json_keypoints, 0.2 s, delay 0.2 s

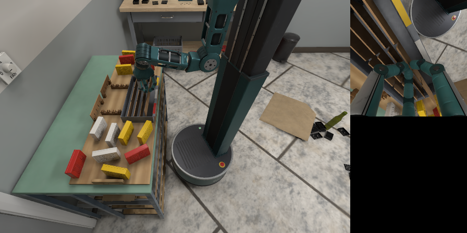R 347 -124 936, -3 3 -100, -13 99 3, 1, tips 0 -7 151, 10 6 152, -6 4 151. Base. Camera 444 517 1505, -22 -58 -78, -93 37 -1
{"arm": {"points": [350.4, -127.6, 1056.0, 347.9, -134.6, 935.7, 345.3, -114.1, 936.4], "thumb": [0.0, -7.5, 150.8], "index": [9.8, 5.7, 151.5], "middle": [-6.2, 3.6, 150.7]}, "base": [0.0, 0.0, 0.000]}

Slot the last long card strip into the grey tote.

{"arm": {"points": [351.5, -122.4, 1030.8, 348.3, -132.6, 910.8, 345.8, -112.7, 910.9], "thumb": [0.0, -0.5, 146.9], "index": [-2.2, -1.3, 144.5], "middle": [3.8, -2.4, 144.7]}}
